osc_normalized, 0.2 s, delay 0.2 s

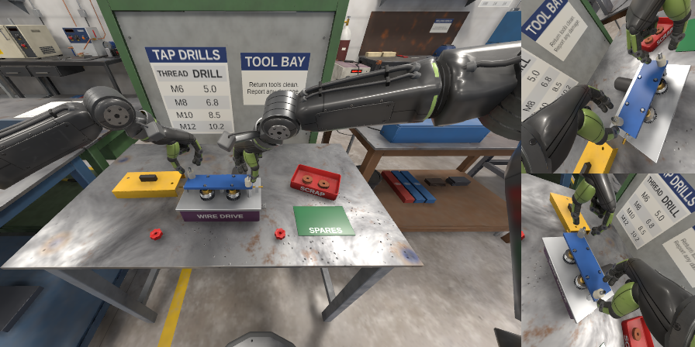R 484 38 1003, 0 0 -100, 82 58 0, 36, tips 15 21 124, 24 72 126, 7 73 126, -10 40 66, -21 39 58. L 519 212 1004, 1 -1 -100, -82 57 -1, 36, tips 15 -21 124, 24 -72 126, 6 -72 126, -10 -40 64, -21 -40 59. Base. Head 0 40. Camera 108 2 1318, 76 0 -64, 0 -100 0

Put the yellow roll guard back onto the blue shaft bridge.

[-0.003, 0.000, 0.013, 0.000, 0.000, 0.000, 0.24, 0.000, 0.000, 0.000, 0.000, 0.000, 0.000, 0.000, 0.000, 0.000, 0.000, 0.000, 0.000, 0.000, 0.000, 0.000, -0.001, 0.000, 0.018, 0.000, 0.000, 0.000, 0.25, 0.000, 0.000, 0.000, 0.000, 0.000, 0.000, 0.000, 0.000, 0.000, 0.000, 0.000, 0.000, -0.002, 0.007, 0.005, 0.000, 0.000, 0.000, 0.000, 0.000]
